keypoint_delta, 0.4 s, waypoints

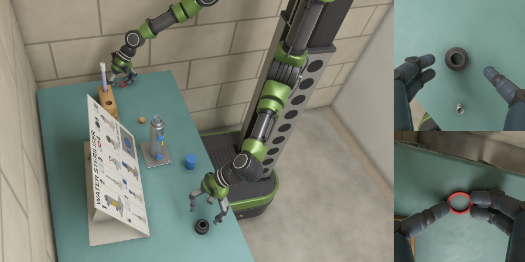R -192 1171 1173, 0 100 0, 79 0 62, 24, tips 0 -20 130, 12 21 131, -12 21 132. L 160 1092 532, -14 92 -37, -93 0 38, 68, tips 0 44 146, 12 -41 147, -12 -42 147. Camera 1174, 9 78 62, 99 -12 0

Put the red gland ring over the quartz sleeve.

R502490500512501510485501489t500504497i500498498m500497498 L500500500495500502504500498t500500500i500500500m500500500
